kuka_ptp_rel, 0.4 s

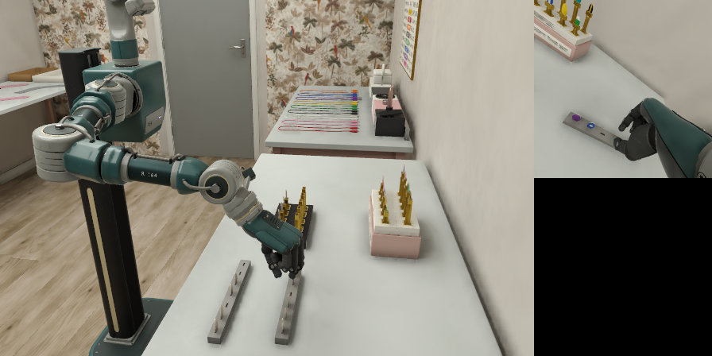R joints 77 78 -84 80 82 -43 10, 584 -503 78, 5 0 -100, 99 -9 5, 4, tips 15 33 124, 16 61 125, 7 44 74, -10 40 66, -22 39 60. Torso joints 668. Base. Camera 685 -1215 579, -17 91 -39, 98 17 -2

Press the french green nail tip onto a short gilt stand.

PTP_REL {A1 -2.93, A2 -3.87, A3 2.21, A4 -13.59, A5 9.50, A6 0.83, A7 -14.24}
